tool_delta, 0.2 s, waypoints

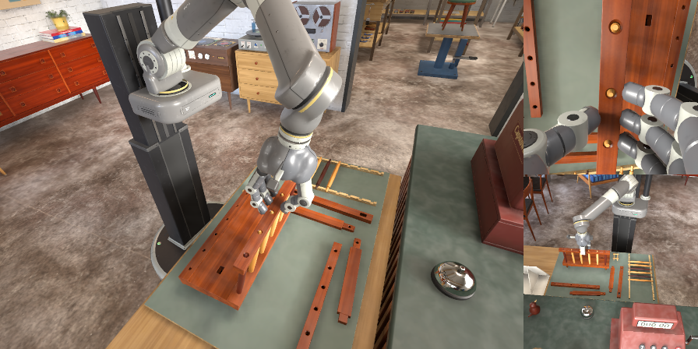R 14 438 435, -18 98 8, -89 -20 42, 18, tips 0 -23 175, 30 19 178, 0 19 178, -30 19 178. Base. Camera 1500, -3 64 77, 100 5 0

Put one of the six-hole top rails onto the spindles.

R500500501500500500486t500502499i500499500m500499500r500499500 B500500500
